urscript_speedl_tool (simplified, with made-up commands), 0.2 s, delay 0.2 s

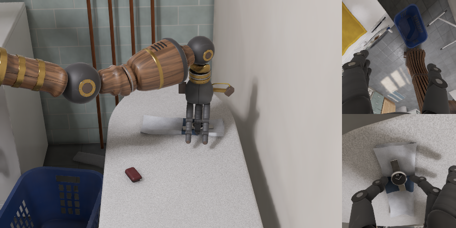R 73 854 1280, 0 100 1, -9 1 -100, 48, tips 0 -34 144, 23 102 129, 0 32 146, -23 102 129. L -712 587 1644, 0 100 0, 74 0 -67, 126, tips 0 76 145, 23 -74 147, 0 -74 147, -23 -74 147. Camera 1755, 0 54 84, 100 1 0

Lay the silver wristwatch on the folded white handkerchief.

right: speedl(in_tool([-0.018, 0.023, -0.148, 0.02, 0.03, -0.22]), a=5)
right: rq_move(179)
right: set_thumb([0.000, -0.019, 0.006])
right: set_index([0.000, 0.018, -0.014])
right: set_middle([0.000, 0.039, 0.005])
right: set_ring([0.000, 0.019, -0.014])
left: speedl(in_tool([0.006, 0.002, -0.001, 0.00, 0.00, 0.00]), a=5)
left: rq_move(0)
left: set_thumb([0.000, 0.000, 0.000])
left: set_index([0.000, 0.000, 0.000])
left: set_middle([0.000, 0.000, 0.000])
left: set_ring([0.000, 0.000, 0.000])
